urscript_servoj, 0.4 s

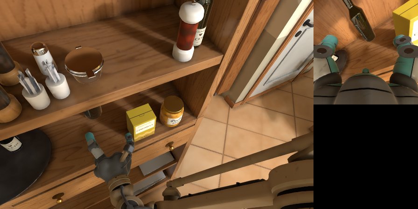R joints -58 50 153 -78 61 -125, 528 441 103, 98 -5 -18, -18 -48 -86, 125, tips 0 -73 120, 63 37 120, -63 36 120. Torso joints 223. Camera 242 461 714, 48 -31 -82, -46 -89 7
servoj([-1.0078, 0.8813, 2.6700, -1.3656, 1.0663, -2.1750])
rq_move(15)
set_thumb([0.000, -0.073, 0.120])
set_index([0.063, 0.037, 0.120])
set_middle([-0.063, 0.036, 0.120])
set_torso([0.223])

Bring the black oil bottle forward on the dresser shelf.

servoj([-0.9033, 1.0256, 2.6104, -1.5027, 0.9030, -2.1342])
rq_move(14)
set_thumb([0.000, -0.074, 0.120])
set_middle([-0.063, 0.037, 0.120])
